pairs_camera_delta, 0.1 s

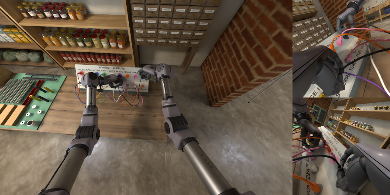R -28 -156 744, -42 34 84, -67 -74 -4, 3, tips 15 34 108, 22 57 109, 5 46 63, -12 43 55, -28 40 50. L -207 -91 765, 34 39 86, -71 70 -3, 0, tips 11 -35 108, 22 -56 111, 5 -45 62, -12 -43 55, -28 -40 50. Base. Head 0 63. Camera 1537, 0 -45 -89

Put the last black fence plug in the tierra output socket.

R: position x=+1 y=+0 z=+1 rotation rx=-0.1 ry=+0.1 rz=+0.0 grip=-3 thumb thumb_x=+1 thumb_y=+5 thumb_z=-2 index index_x=+0 index_y=-5 index_z=-3 middle middle_x=+0 middle_y=+0 middle_z=+0 ring ring_x=+0 ring_y=+0 ring_z=+0 little little_x=+0 little_y=+0 little_z=+1 | L: position x=-1 y=-3 z=+1 rotation rx=-0.3 ry=+0.2 rz=+0.2 grip=-1 thumb thumb_x=+6 thumb_y=-15 thumb_z=-7 index index_x=-1 index_y=+14 index_z=-10 middle middle_x=+0 middle_y=+1 middle_z=+3 ring ring_x=+0 ring_y=+1 ring_z=+3 little little_x=+0 little_y=+1 little_z=+2 | base forward=+0 left=+0 turn_left=+0.0
